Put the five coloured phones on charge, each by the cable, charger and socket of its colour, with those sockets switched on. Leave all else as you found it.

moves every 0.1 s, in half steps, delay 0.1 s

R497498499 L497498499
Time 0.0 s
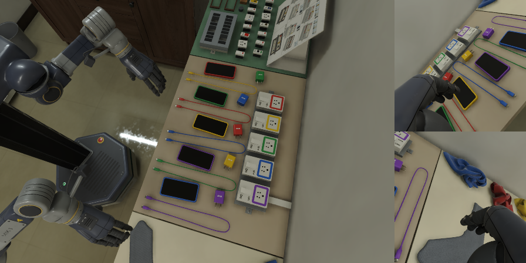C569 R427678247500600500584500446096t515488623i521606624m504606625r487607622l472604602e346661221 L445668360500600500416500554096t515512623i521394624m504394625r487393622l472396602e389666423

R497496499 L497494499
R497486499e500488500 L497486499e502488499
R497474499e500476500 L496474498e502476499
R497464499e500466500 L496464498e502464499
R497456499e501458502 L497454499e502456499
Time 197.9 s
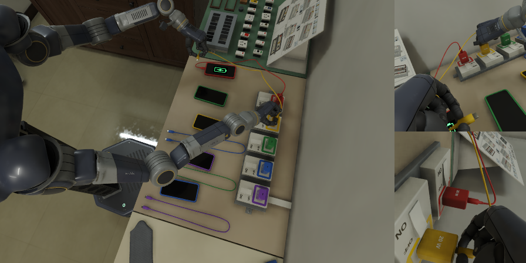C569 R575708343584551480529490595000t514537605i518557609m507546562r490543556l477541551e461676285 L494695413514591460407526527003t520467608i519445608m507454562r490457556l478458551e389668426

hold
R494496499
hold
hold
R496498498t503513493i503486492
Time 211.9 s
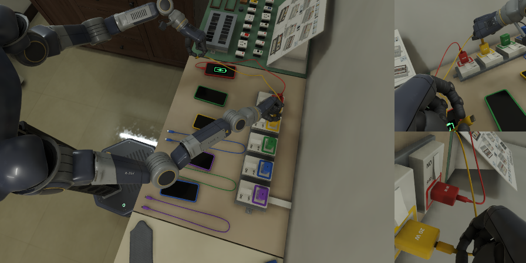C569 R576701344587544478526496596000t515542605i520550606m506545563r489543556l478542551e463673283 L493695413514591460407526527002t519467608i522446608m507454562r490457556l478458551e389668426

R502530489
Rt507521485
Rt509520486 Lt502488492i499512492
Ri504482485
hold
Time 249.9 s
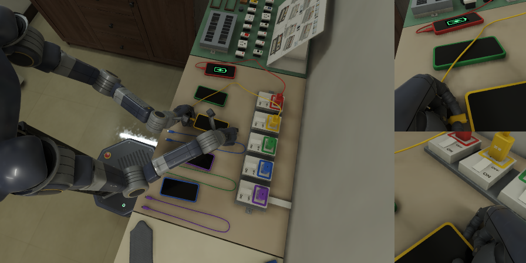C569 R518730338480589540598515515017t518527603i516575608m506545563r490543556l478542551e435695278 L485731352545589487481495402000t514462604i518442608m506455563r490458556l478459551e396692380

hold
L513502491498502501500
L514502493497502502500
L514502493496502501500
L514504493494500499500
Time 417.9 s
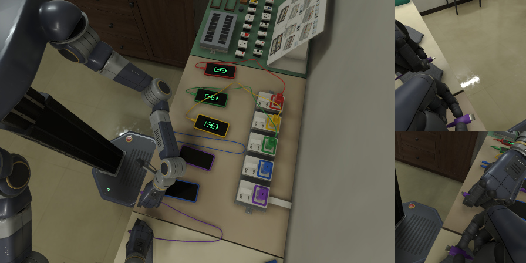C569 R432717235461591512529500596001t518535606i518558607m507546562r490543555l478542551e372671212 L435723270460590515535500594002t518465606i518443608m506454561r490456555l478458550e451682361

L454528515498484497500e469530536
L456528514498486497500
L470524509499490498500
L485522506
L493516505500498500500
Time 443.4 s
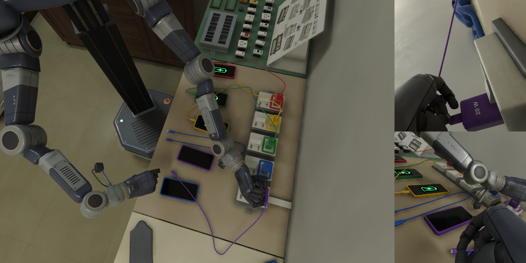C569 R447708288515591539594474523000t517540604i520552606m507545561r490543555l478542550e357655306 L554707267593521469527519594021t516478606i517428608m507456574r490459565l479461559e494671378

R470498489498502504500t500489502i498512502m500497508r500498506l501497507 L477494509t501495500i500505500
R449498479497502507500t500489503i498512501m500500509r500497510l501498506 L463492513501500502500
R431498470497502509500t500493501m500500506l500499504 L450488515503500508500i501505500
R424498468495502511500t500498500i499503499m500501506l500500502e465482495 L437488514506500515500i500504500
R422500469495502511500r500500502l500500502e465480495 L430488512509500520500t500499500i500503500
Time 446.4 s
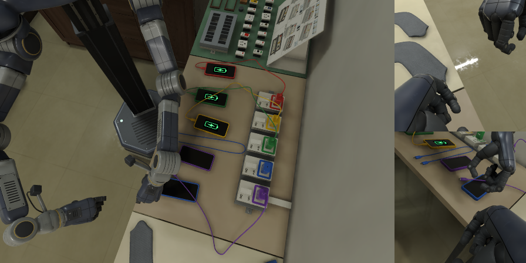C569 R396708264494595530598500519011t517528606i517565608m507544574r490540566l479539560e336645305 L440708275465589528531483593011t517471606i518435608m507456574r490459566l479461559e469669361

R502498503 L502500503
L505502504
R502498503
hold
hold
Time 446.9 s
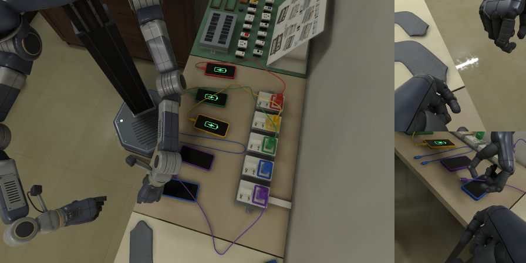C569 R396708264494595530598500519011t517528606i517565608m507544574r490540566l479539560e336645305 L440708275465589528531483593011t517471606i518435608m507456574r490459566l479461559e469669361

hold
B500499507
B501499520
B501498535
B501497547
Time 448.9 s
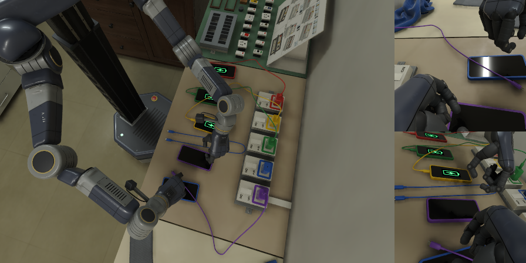C569 R465708278481595523578500563011t517529606i517565608m507544574r490540566l479539560e392645286 L498708309456589508483483597011t517471606i518435608m507456574r490459566l479461559e483669399

R505524511 L494518495
R511542516 L490530490
R514554520 L489536488
R513546518 L490530490
R509530513 L493522493
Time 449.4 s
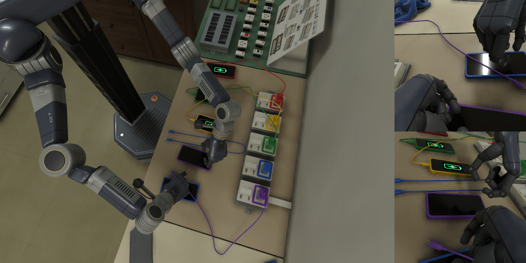C569 R468718281481595524577500563011t517529606i517565608m507544574r490540566l479539560e396650288 L497715306456589508483482597011t517471606i518435608m507456574r490459566l479461559e481669397

R503514508 L496510498
L499502503500498500500
hold
L498498504
hold
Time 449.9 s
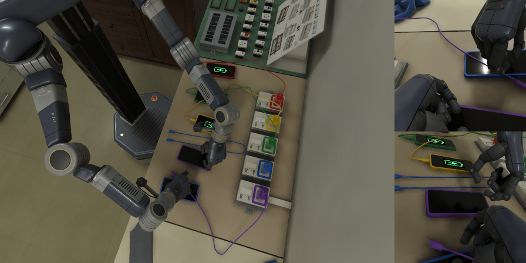C569 R469721282481595524577500563011t517529606i517565608m507544574r490540566l479539560e398652290 L496718305456589508482483597011t517471606i518435608m507456574r490459566l479461559e480668395

hold
R497502509t500501500
R494506519501498502500t501505499i501495498m500500499r500500499l500500499
R487514531t500502500i500498500m499500500l500499500
R486520539502496503500t500506498i501493497m500500499r500500498l500500499e488510501
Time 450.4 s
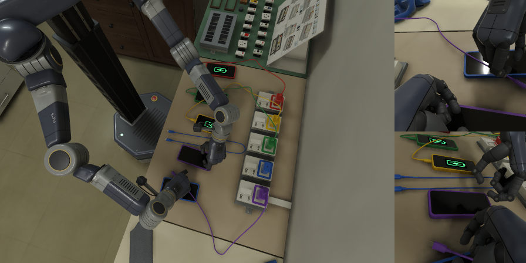C569 R468723285480595524577500564006t518532606i518563607m506544574r490540566l479539559e395654290 L496718305456589508482482597011t517471606i518435608m507456574r490459566l479461559e480668396

R486524536504496502500t500499501i500501501m500500501r499500500l500500501e495510503
R491522528504498502500r500500501
R495522518
R498520508 L499498503
R501512502
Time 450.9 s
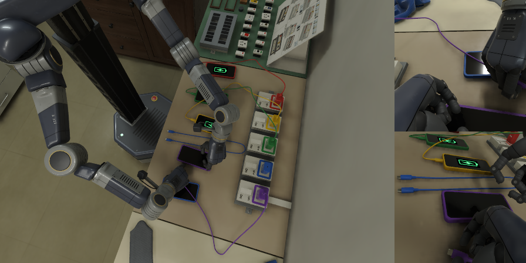C569 R465729291478594526576500565007t518531607i518563608m506544575r490540566l479539560e394656290 L496718305456589508482482597011t517471606i518435608m507456574r490459566l479461559e480668396

R501506502
R499506503t498500500
hold
Rt498505500i500495500
R498504501
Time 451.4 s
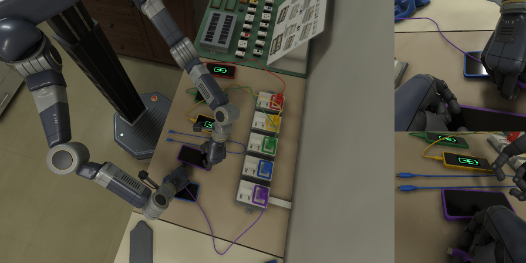C569 R466730291478594526576500565007t519531606i518563608m506544575r490540566l479539560e395657291 L496718305456589508482483597011t517471606i518435608m507456574r490459566l479461559e480668395

Ri500495500
Ri500495500
Rt499506497i502492495m500500498r500500498l500500499
Rt500515491i503484489m500500497r500500497l500500497
Rt502522485i505479483m500500497l501500497
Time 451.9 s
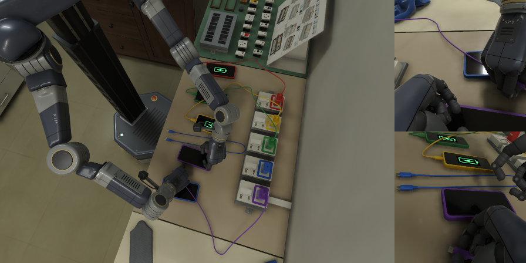C569 R466730291477594526576500565002t519534606i519558608m506544574r490540566l479539559e395657291 L496718305456589508482483597011t517471606i518435608m507456574r490459566l479461559e480668395

Ri504480485m500500497r500500497
Rt503522486i503481487m500500497r500500497l501501497
R497502502m500500497
Rm500500497r500500497
Rt503522485m500500497r500500497l500500498
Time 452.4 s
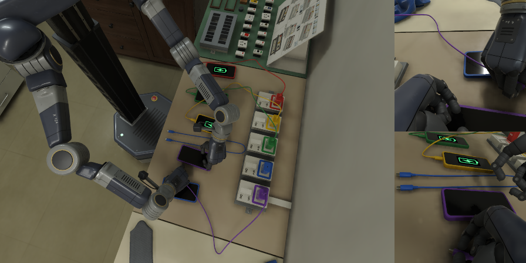C569 R466730291478594526576500565000t518537605i519556607m507544568r491540561l479540555e395657291 L496718305456589508482483597011t517471606i518435608m507456574r490459566l479461559e480668395

hold
R497504502m500500497r499501497l500500498
R497502502
R495500503
R492496506t503522484m500501498r500501499l500501499
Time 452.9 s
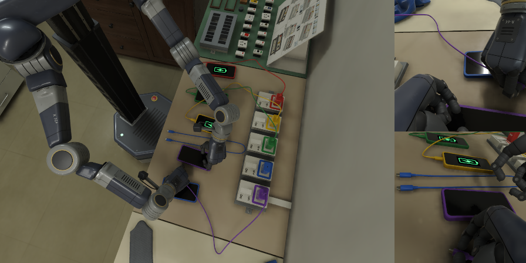C569 R466730291478594526576500565000t518537606i519556607m507544565r490540557l479540552e395657291 L496718305456589508482483597011t517471606i518435608m507456574r490459566l479461559e480668395

R491490508
R491488508t503521485i504482487r500501499l500501499
R495488506t503517489i503485491m500501498r500501499l500501498
R496492505t502513492i502489494m500501498r500501498
Rt502510494i502492496
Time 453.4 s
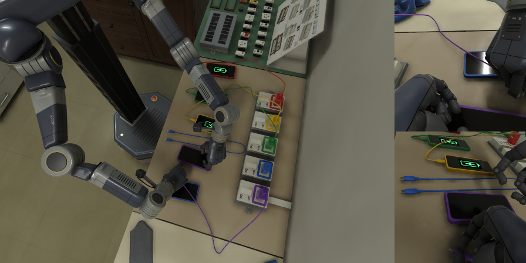C569 R464728292478594526576500565000t519537606i519555607m507546562r490542556l478542550e391657290 L496718305456589508482482597011t517471606i518435608m507456574r490459566l479461559e480668395

R499498503t501510493r499502499
Rm500500501
Rt501512493i500489494l500500501
hold
hold
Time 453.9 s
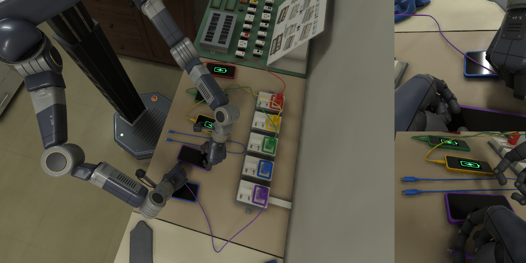C569 R464728292478594526576500565000t519538605i524555609m507546562r490543555l478542550e391657290 L496718305456589508482482597011t517471606i518435608m507456574r490459566l479461559e480668395

Rt500507497i497492495m500499500r500500501
Rt501510495i497492496
Rt502513493i499489493
Rt503516491i502485490
Rt504518488i504483487
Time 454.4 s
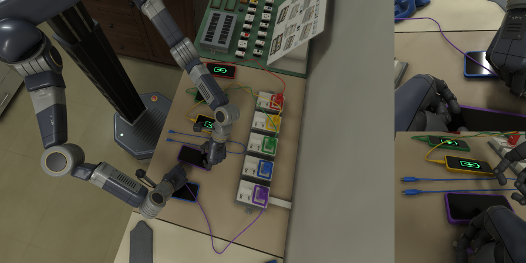C569 R464728292478594526576500565000t517541604i519551607m507545562r490543556l478542551e392657290 L496718305456589508482482597011t517471606i518435608m507456574r490459566l479461559e480668395

R501498502t503514491i503487490m500500502r500499501l501499501
R504498499501502502500t502502499i501499497m500497504r500500503l501498503
R507496495502504503500t501490501i499512500m500499507r500498508l501499505
R509496492505506504500t501486502i498515501m500499510r500498505l501498507
R512494489505506504500i498513502m500501508r500499503
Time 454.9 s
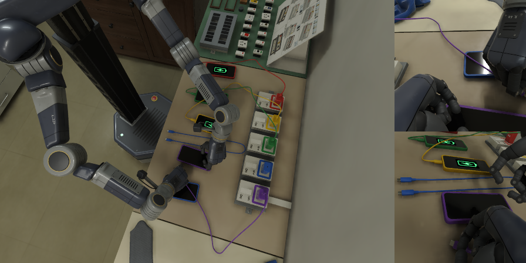C569 R465728291477593528577500564000t518538605i519556606m507543567r490542561l478540555e393657290 L496718305456589508482482597011t517471606i518435608m507456574r490459566l479461559e480668395

R513494491505506504500r500500502
R513496491505508504500t500498500r500500502l500500502
R512496492505508504500r500500502
R508496494505506504500t500501500i500499500r500500502
R507496495r500499501
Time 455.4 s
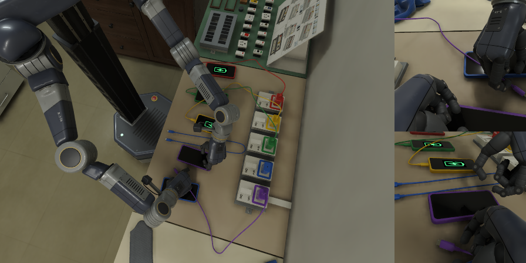C569 R469727288475590535581500558012t518528606i518566608m507544574r490541565l478539560e402656293 L496718305456589508482482597011t517471606i518435608m507456574r490459566l479461559e480668395

Rr500499501
hold
hold
R498498504500502500500
hold
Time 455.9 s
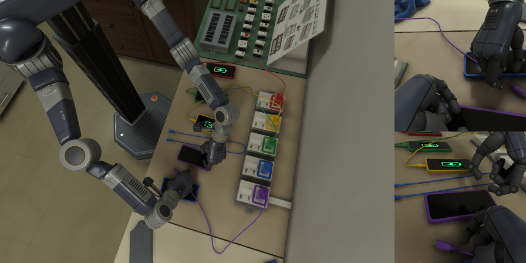C569 R470726287475590536582500557010t518529606i518565608m507544574r490540566l478539560e405656294 L496718305456589508482482597011t517471606i518435608m507456574r490459566l479461559e480668395

R499498506
R497500509499500498500
R493502517497498495500
R489504527494498492500
R491504533496500491500e453510489
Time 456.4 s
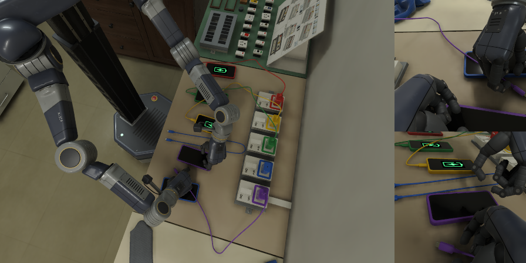C569 R469727290478592534582498558010t518529606i518565608m507544574r490540566l478539560e398657292 L496718305456589508482482597011t517471606i518435608m507456574r490459566l479461559e480668395

R492508527496500491500e467508494
R495512518
R498514511
R499514506499500498500
R498516504
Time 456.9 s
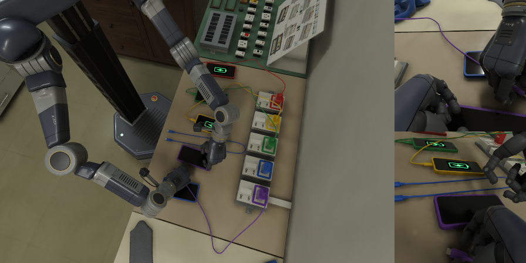C569 R468730294482593532581496558011t518528607i518565608m507544574r490540566l478539560e393659291 L496718305456589508482482597011t517471606i518435608m507456574r490459566l479461559e480668395

Rt499505500i500495500
R496516505
Ri501495500
R496516505t499505499i501495499
R496516505503500498500i501495500
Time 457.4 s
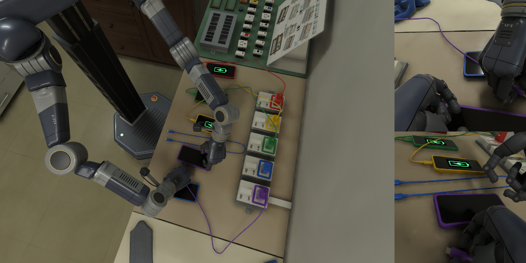C569 R468730294482593531581497558006t520531607i518560608m507544574r490540566l478539560e393659291 L496717305456589508482483597011t517471606i518435608m507456574r490459566l479461559e480668395

Ri500497500
Rt499505498i501494497m500500499r500500499l501500499
Rt500515493i503486491m500500497r500500497l501500497
Rt502523487i505479484
R499500503t502522486i505480486m500500497r500500497
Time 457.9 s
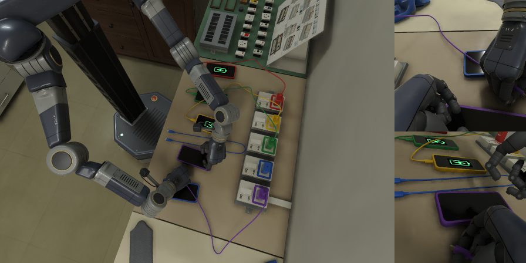C569 R468732294483593532581495558000t519535605i519554606m507544572r490540564l479539558e393660292 L496718305456589508482482597011t517471606i518435608m507456574r490459566l479461559e480668395

Rt502523486m500500497r500500497l501500497
Rt502523485m500500497
Ri505480485m500500497r500500497
Rm500500497r500501497l500500498
hold
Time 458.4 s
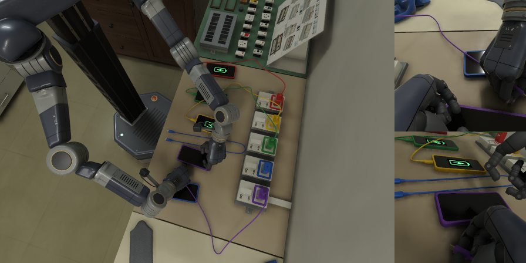C569 R468732294483593532581495558000t519536606i519554607m507544568r490540560l479539555e393660292 L496718305456589508482482597011t517471606i518435608m507456574r490459566l479461559e480668395

Rm500500497r500501498l500500498
hold
R499500503m500501497r500501498l500501498
R499498506
R499492506
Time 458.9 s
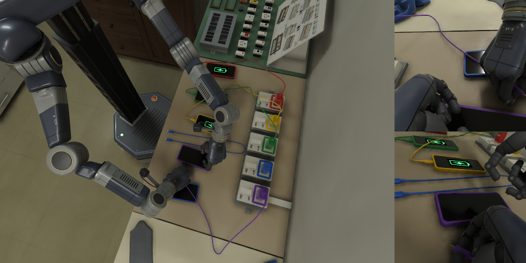C569 R468732294483593532581495558000t519536606i519554607m507544563r490541557l479540552e393660292 L496718305456589508482482597011t517471606i518435608m507456574r490459566l479461559e480668395

R496488505t501520486i504481486r499501499l500501499
R496486505t501516490i504485490m500501498r499501499
R497488507t500512493i502489493r500501498l500501499
R498490504t500510494i502490494r500501499l500501499
Rm500500501
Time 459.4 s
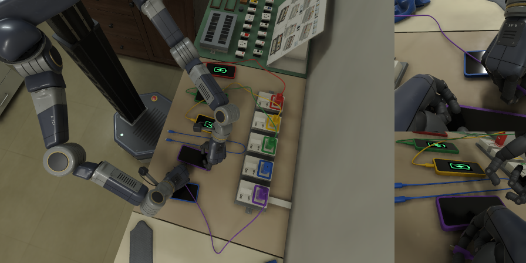C569 R467729295483593532581495558000t519536606i519554607m507546561r490542555l478541550e391660291 L496718305456589508482482597011t517471606i518435608m507456574r490459566l479461559e480668395

R499496503
hold
hold
R493498507500498500500
R486498515500496500500
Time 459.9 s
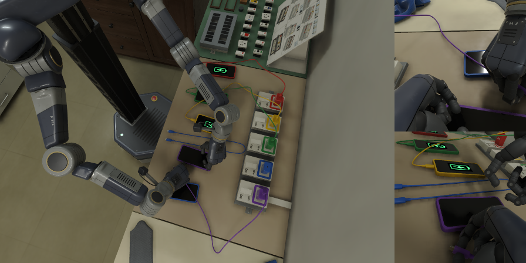C569 R467729295483593532581495558000t519536606i520554607m507546562r490543555l478542550e391659291 L496718305456589508482482597011t517471606i518435608m507456574r490459566l479461559e480668395

R474498525498492501500
R464498532498488501500e474498494
R457498537499486503500
R457496540499486503500
R455496541499484503500
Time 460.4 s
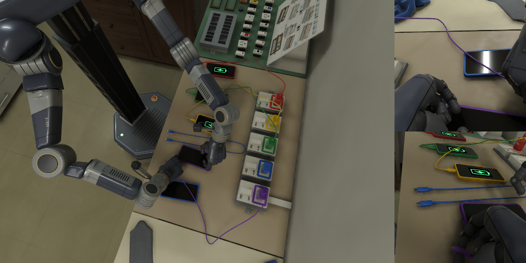C569 R457728303478593529574497567000t519536606i520554607m507546562r490543555l478542550e381660290 L496718305456589508482482597011t517471606i518435608m507456574r490459566l479461559e480668395

R454498542499484503500e472498498
R455500541499486503500
R456504538499486503500
R457508540499486503500t501510494r500500501l501500501
R460510537498486501500
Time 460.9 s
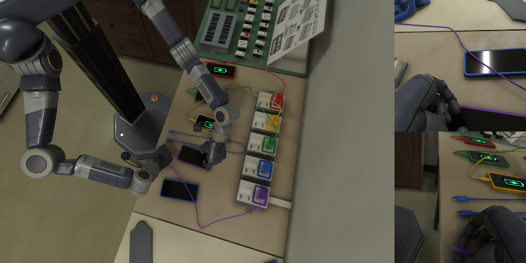C569 R445730314472593524564499577000t519536606i520554607m507546562r490543555l478542550e372661290 L496718305456589508482482597011t517471606i518435608m507456574r490459566l479461559e480668395

R471512528498488501500e488500501
R479512519
R490508510500496500500
R496504505500498500500t501508496i501493496
R499502503t500503499i500497499
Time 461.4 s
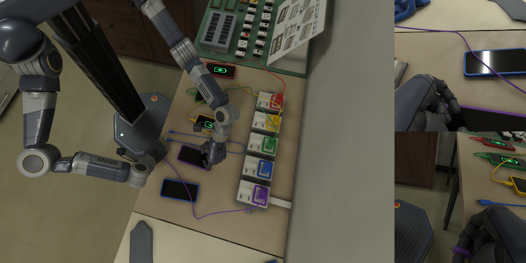C569 R440732318470593522559500581000t519536606i520554607m507546562r490543556l478542551e370661291 L496718305456589508482482597011t517471606i518435608m507456574r490459566l479461559e480668395

Rt500499500i500501500
Rt500498500i499502500
Rt500496500i500504500
Rt500495501i499504500
Rt500493501i499510500m500499505r500499502l501498502
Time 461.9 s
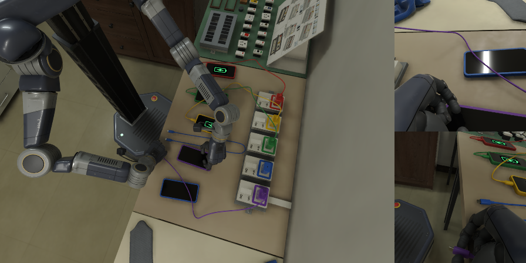C569 R440733318470593522559500581005t519531607i520557607m507546562r490543556l478542551e370662291 L496718305456589508482482597011t517471606i518435608m507456574r490459566l479461559e480668395

Rt499498500i498511501m500499506r500498506l500499503
Ri498510501m500498508r500499505l501498506
Ri498506500m499499507r500499503l500499504
Ri497504500m499500506r500500502
Rm499500507r500500502l500500502
